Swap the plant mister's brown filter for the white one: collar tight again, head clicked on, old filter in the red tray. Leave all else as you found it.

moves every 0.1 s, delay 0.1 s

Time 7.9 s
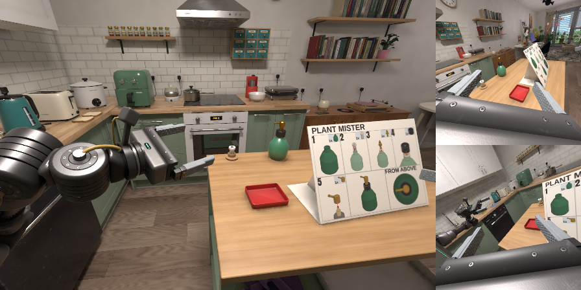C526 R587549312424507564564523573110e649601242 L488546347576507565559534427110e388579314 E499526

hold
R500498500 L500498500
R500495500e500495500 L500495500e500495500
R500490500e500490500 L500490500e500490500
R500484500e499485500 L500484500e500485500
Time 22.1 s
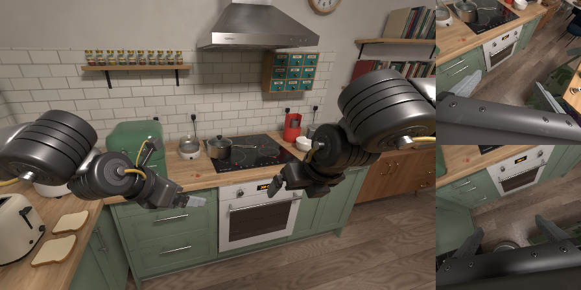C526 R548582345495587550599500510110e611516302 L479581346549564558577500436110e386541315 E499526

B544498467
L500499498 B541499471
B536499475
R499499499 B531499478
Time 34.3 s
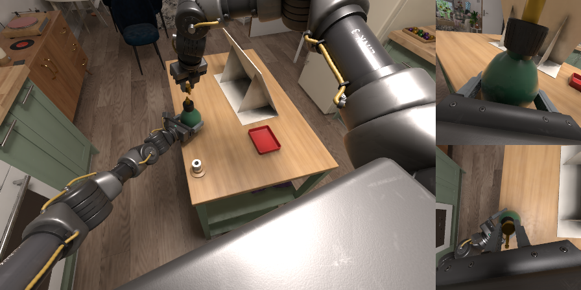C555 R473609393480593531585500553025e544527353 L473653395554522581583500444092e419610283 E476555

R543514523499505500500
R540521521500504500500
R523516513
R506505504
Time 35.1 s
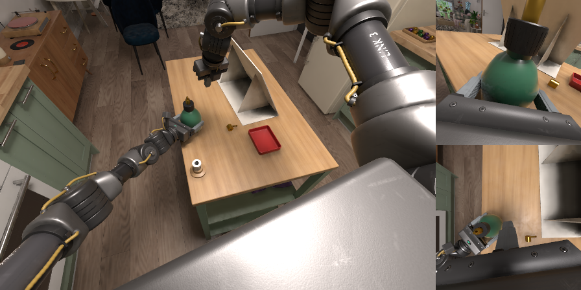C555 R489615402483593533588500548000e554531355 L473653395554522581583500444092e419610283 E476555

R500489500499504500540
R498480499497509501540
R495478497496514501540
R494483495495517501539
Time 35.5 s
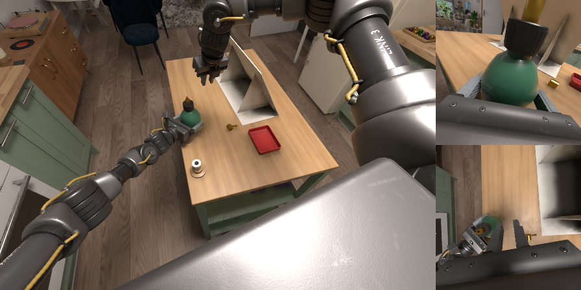C555 R489610402484594532592502540036e552528354 L473653395554522581583500444092e420610283 E476555

R489489494494518501500
R486494493494519501500 L500500500
R481500490494519500500
R478502488494519500500e465498493
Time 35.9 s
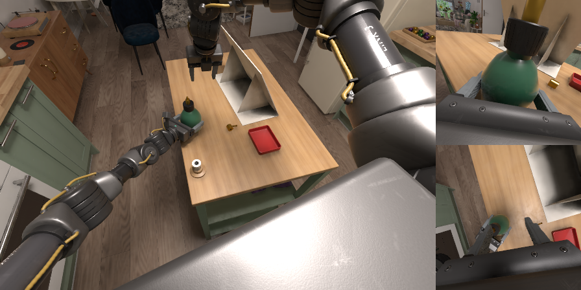C555 R485606399491596527599506515068e542527353 L473653395554522581583500444092e419610283 E476555

R476505488494519501500e464499492
R478506489495519501500e467502492
R481510489494519501500e469508493
R484513491494519501500e472509493
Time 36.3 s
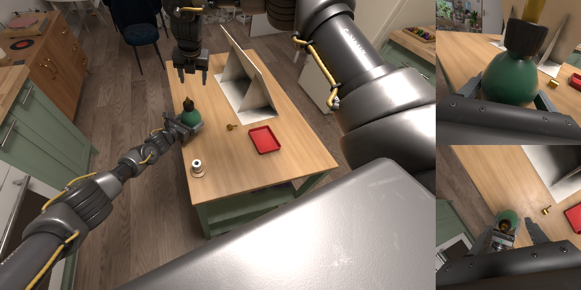C555 R475608394496598521599507487068e528528350 L473653395554522581583500444092e420610283 E476555

R488517493494519501500e476512494
R491519494495519501500e478514495
R495523495495518501500e482519497
R498525497495518501500
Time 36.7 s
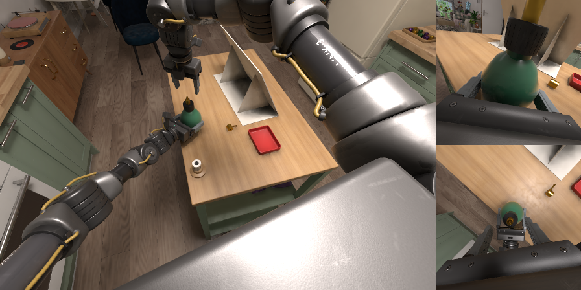C555 R471615392499599513592506460068e519534348 L473653395554522581583500444092e419610283 E476555

R500527498494519501500
R500527499494519501500
R500528498494519501500
R500526498495517501500
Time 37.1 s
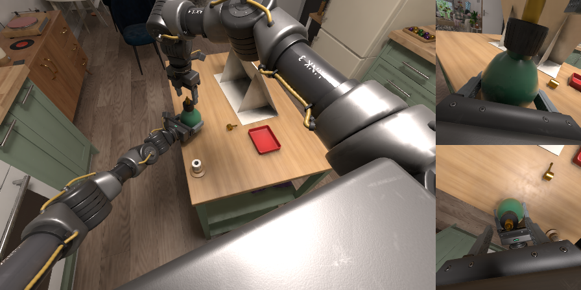C555 R470626391500600505578503437068e513544346 L473653394554522581583500444092e419610283 E476555

R500520499496513501500
R500512500498509500500e493507497
R500505500e497500499
R500501499500501500500e501499500
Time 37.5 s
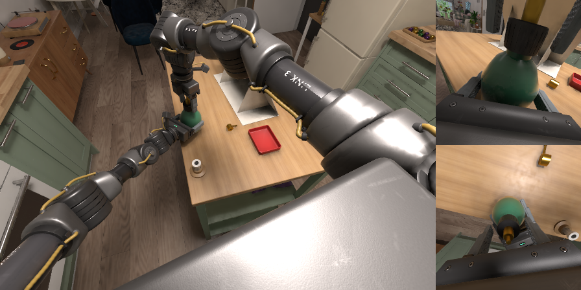C555 R470633390500600500566500425068e510548345 L473653395554522581583500444092e419610283 E476555

hold
hold
hold
R500500500500500500460
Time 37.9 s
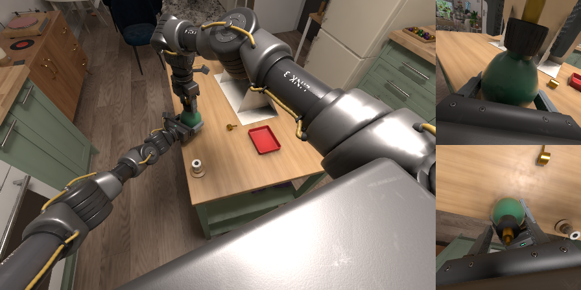C555 R470634390500600500566500425068e510549345 L473653395554522581583500444092e419610283 E476555

R500500500500500500460
R500500500500500500460
R500500500500500500460
R500500500500500500460
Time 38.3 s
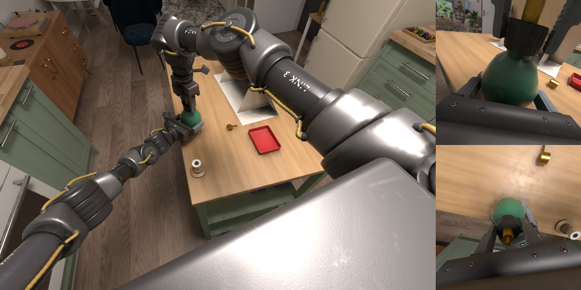C555 R470634390500600500566500425043e510549345 L473653395554522581583500444092e419610283 E476555

R500500500500500500490
R500500500500488500490
R500499500500468500490
R500499500500451500500
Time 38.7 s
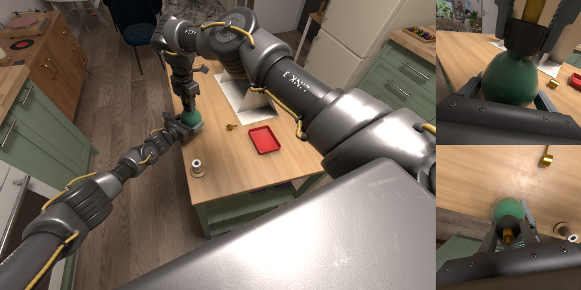C555 R470634390500600500579500438043e510548345 L473653395554522581583500444092e419610283 E476555

R501499500500445500500
R501499500500444500500e502495500
R501499500500444500500
R500499500500444500500e499501499
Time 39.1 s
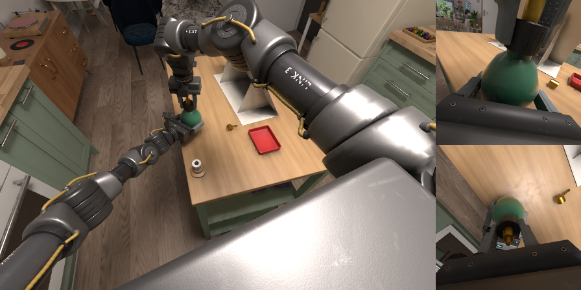C555 R470634390500600500599500512043e511545346 L473653395554522581583500444092e420610283 E476555

R500499500500444500500
R500499500500445500500e499501500
R500499500500444500500e499502500
R500499500500444500500e499502500
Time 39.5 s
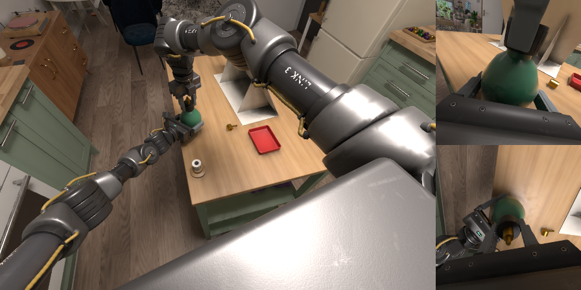C555 R470633390500600500562500578043e511546345 L473653395554522581583500444092e419610283 E476555

R500499500500444500500e499500500
R500499500500444500500e499500500
R500499500500444500500e500498501
R500499500500444500500e500497500
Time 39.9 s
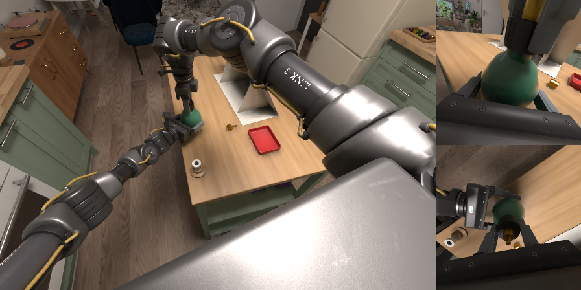C555 R470633390500600500489500599043e511545345 L473653395554522581583500444092e419610283 E476555

R500499500500444500500
R500499500500456500500
R500499500500476500500
hold
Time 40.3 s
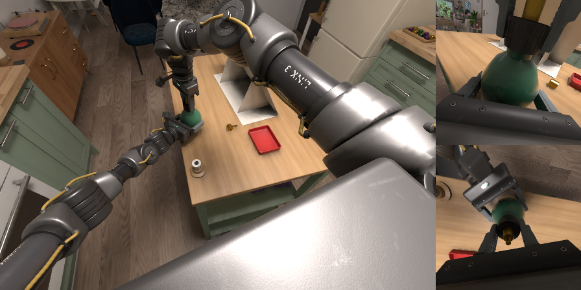C555 R470633390500600500435500576043e511543345 L473653395554522581583500444092e419610283 E476555

hold
hold
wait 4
R500499499500503500514
R500499499500509500500
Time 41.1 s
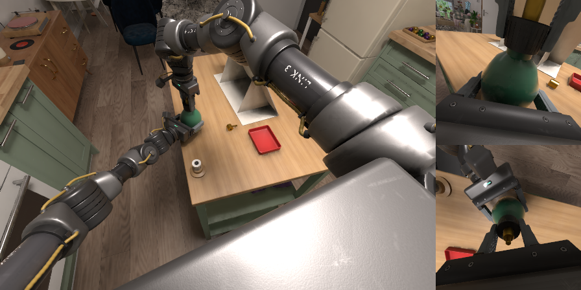C555 R470633390500600500435500576043e511543345 L473653395554522581583500444092e419610283 E476555

R500499500500526500500
R500499500500543500500
R500501500500553500500
R501501499500556500500
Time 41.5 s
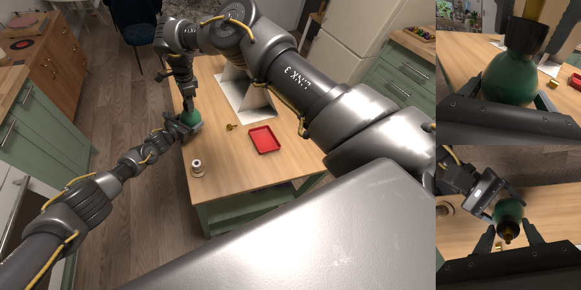C555 R470633390500600500481500598057e511546345 L473653395554522581583500444092e419610283 E476555

R501501499500556500500
R501500500500556500500
R500500500500556500500e497506498
R499500500500556499500e497499499
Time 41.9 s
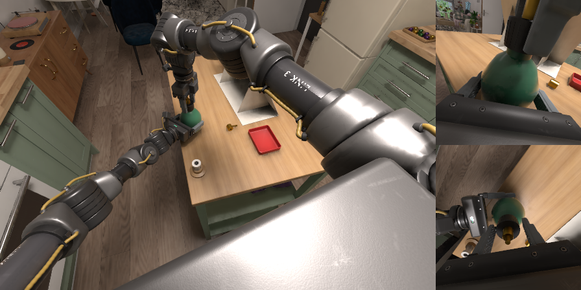C555 R470633390500600500557500582057e510550345 L473653395554522581583500444092e420610283 E476555

R499500500500555500500 Le500500500
R500500499500556500500e501501500
R500498501500556500500e499498500
R502502499500555500500
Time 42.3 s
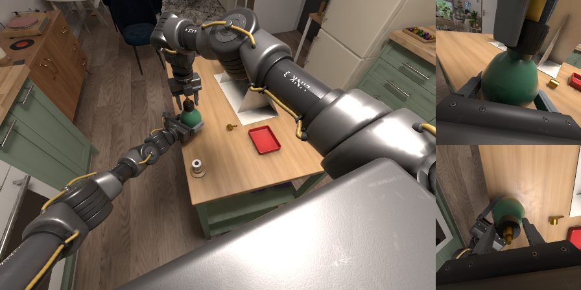C555 R470633390500600500598500518057e510549345 L473653395554522581583500444092e419610283 E476555

R500500500500555500500e501500499
R500500500500556500500e499501500
R500499500500556500500e499500499
R500500499500556500500e501499500
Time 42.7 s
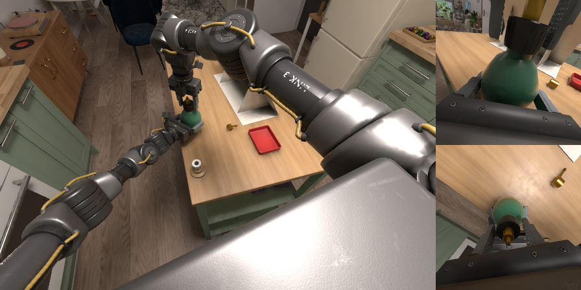C555 R470633390500600500582500443057e510550345 L473653395554522581583500444092e420610283 E476555

R500500500500555500500e500498500
R500500500500556500500e500499500
R500499500500556500500e499500500
R501500499500555500500e501501500
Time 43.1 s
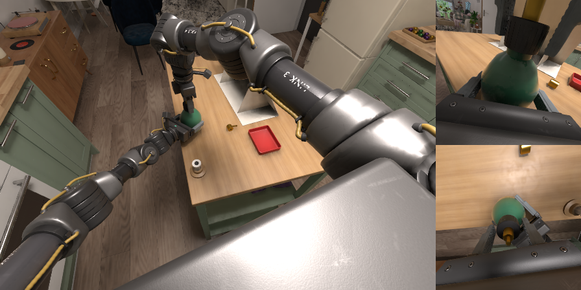C555 R470633390500600500519500402057e510549345 L473653395554522581583500444092e419610283 E476555

R500499499500556500500e499500500
R501500500500556500500e499500499
R500500500500556500500e498500499
R500500500500556501500e502502500
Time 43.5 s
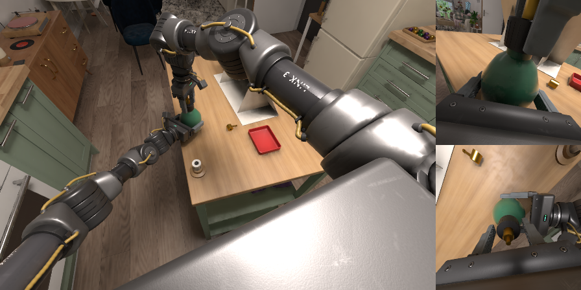C555 R470633390500600500444501417057e510550345 L473653395554522581583500444092e419610283 E476555

R500500500500556501500e502501501
R501500500500555500500e500499500
R500499500500556500500
R499499500500552500500
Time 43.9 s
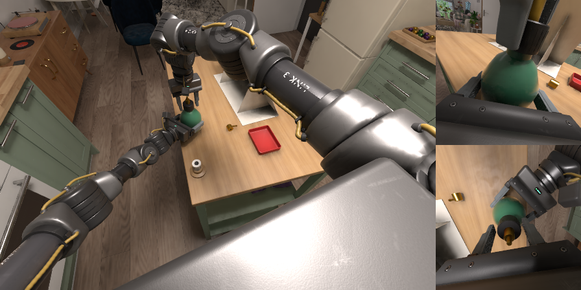C555 R470633390500600500402500481057e509550345 L473653395554522581583500444092e419610283 E476555

R500500500500534500500
R500501499500514500500
hold
R501500500
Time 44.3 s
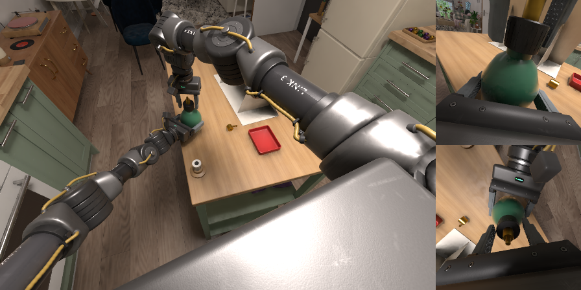C555 R470633390500600500401500511057e508552344 L473653395554522581583500444092e420610283 E476555

hold
R500499500500500500460
R500499500500500500460
R500500500500500500460
hold
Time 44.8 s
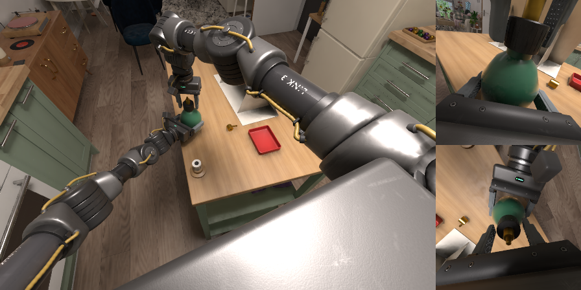C555 R470633390500600500401500511048e508552344 L473653395554522581583500444092e420610283 E476555

R501500500500500500460
R501500500500500500490
R501500500500488500490
R500500500500467500490e506491503
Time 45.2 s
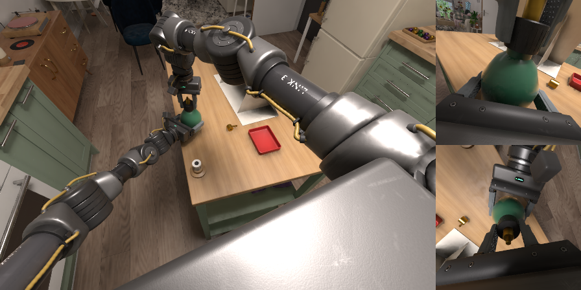C555 R470633390500600500401500510043e508552344 L473653395554522581583500444092e420610283 E476555

R500500500500451500500
R500500500500445500500
R500500500500444500500
R500500500500444500500
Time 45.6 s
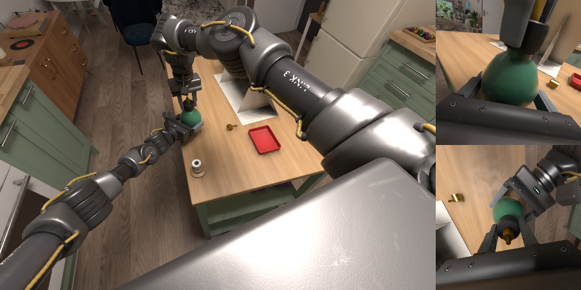C555 R470633391500600500416500446043e511547345 L473653395554522581583500444092e419610283 E476555

R501500500500444500500e503493501
R501500500500444500500e501498499
R501500500500444500500e501499500
R500500500500444500500e499501500
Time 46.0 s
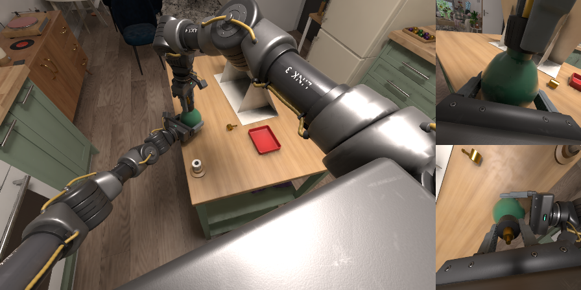C555 R470633390500600500479500402043e512545346 L473653395554522581583500444092e420610283 E476555

R501500500500444500500e500501500
R500500500500443500500
R501500500500444500500e500499499
R500500500501444500500e501501501
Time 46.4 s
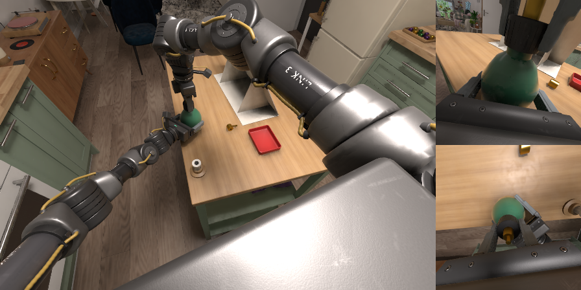C555 R470633390500600500555500417043e511544345 L473653395554522581583500444092e419610283 E476555

R501500500500444500500e500502501
R500500500500444500500e499501500
R500500500500443500500e499500500
R500500500500443500500e499500500
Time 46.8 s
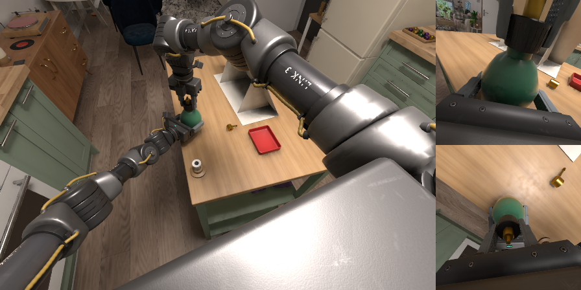C555 R470633390500600500598500480043e511545345 L473653395554522581583500444092e420610283 E476555

R500500500500443500500e500500502
R500500500500444500500e500500502
R500500500500444500500e501499502
R500500500500443500500e500499501
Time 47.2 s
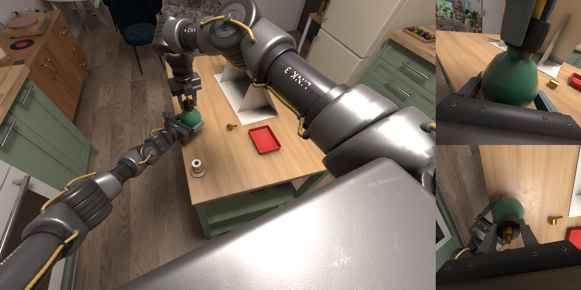C555 R470632390500600500583500556043e511545345 L473653395554522581583500444092e419610283 E476555

R500500500500443500500e500500501
R501500500500443500500e501500501
R501500500500444500500e501500500
R500500500500444500500e501500502
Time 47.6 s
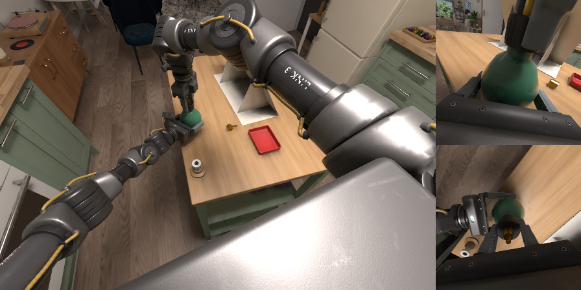C555 R470633390500600500518500598043e511545345 L473653395554522581583500444092e420610283 E476555

R500500500500444500500e500500500
R500500500500444500500
R500500500500456500500
R500500500500476500500
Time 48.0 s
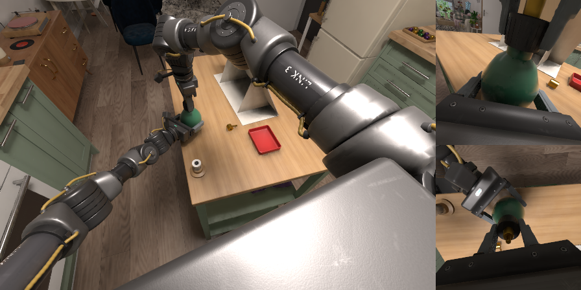C555 R470632390500600500444500583043e511543345 L473653395554522581583500444092e419610283 E476555

hold
hold
R500500500500503500514
R500500500500509500500
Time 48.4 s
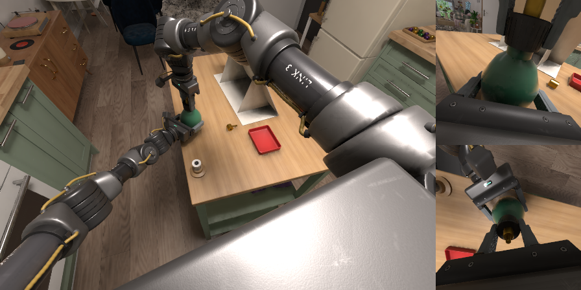C555 R470632390500600500434500575043e511542345 L473653395554522581583500444092e419610283 E476555

R500500500500526500500
R500500500500544500500e497514500
R500500500500554500500
R501501499500556500500
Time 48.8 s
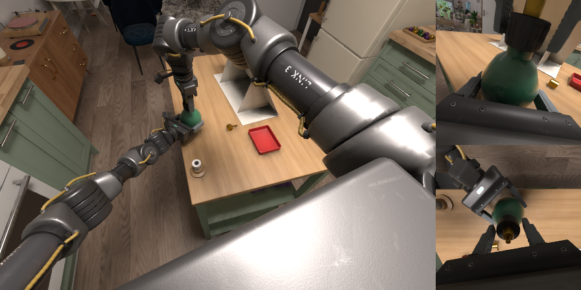C555 R470632390500600500472500596057e510547345 L473653395554522581583500444092e419610283 E476555

R500500499500555500500
R500500500500555500500e498503499
R500500500500555500500
R500499500500555500500e501498501
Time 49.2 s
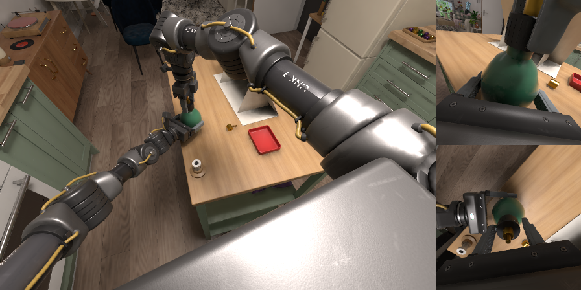C555 R470633390500600500548500588057e510549345 L473653395554522581583500444092e420610283 E476555

R500500499500555500500e502498501
R500499500500556500500e502497501
R500500500500556500500e501498499
R500500500500556500500
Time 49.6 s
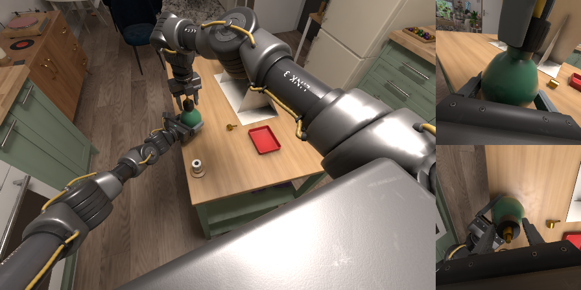C555 R470632390500600500596500528057e510549345 L473653395554522581583500444092e419610283 E476555

R500500500500556500500e499502500
R501500499500556500500e502501500
R500500500500556500500e501498501
R500500500500556500500e499500500
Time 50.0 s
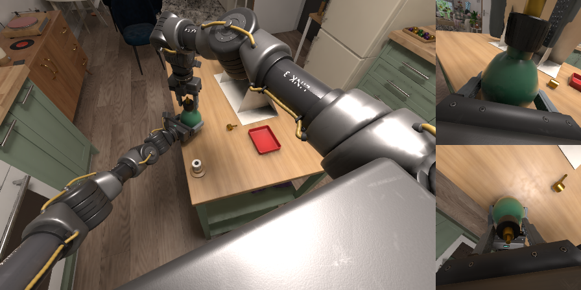C555 R470632390500600500588500452057e510549345 L473653395554522581583500444092e419610283 E476555

R500500500500556500500e499500500
R500499500500555500500e500499500
R500500500500556500500e500498500
R500500499500556500500e500500500
